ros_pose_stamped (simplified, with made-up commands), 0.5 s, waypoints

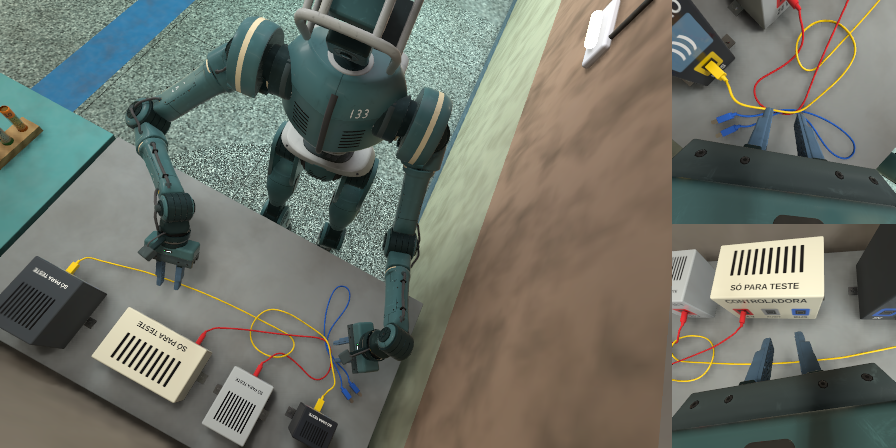R 557 -217 148, 63 7 -77, 12 -99 1, 31. L 558 239 106, 18 -37 -91, -90 -43 0, 31. Base. Camera 672 79 1091, -41 3 -91, -33 93 18
right_pose: {position: {x: 0.5570, y: -0.2169, z: 0.1480}, orientation: {x: -0.940, y: -0.056, z: -0.337, w: 0.017}}
right_gripper: {position: 0.0307}
left_pose: {position: {x: 0.5585, y: 0.2387, z: 0.1057}, orientation: {x: 0.825, y: -0.524, z: 0.181, w: 0.112}}
left_gripper: {position: 0.0307}
base: {forward: 0.0000, left: 0.0000, turn_left: 0.000}

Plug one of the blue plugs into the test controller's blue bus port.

right_pose: {position: {x: 0.5570, y: -0.2173, z: 0.1478}, orientation: {x: -0.940, y: -0.056, z: -0.336, w: 0.018}}
left_pose: {position: {x: 0.6028, y: 0.3009, z: 0.0876}, orientation: {x: 0.649, y: -0.761, z: 0.010, w: 0.007}}
base: {forward: -0.0001, left: -0.0003, turn_left: 0.000}
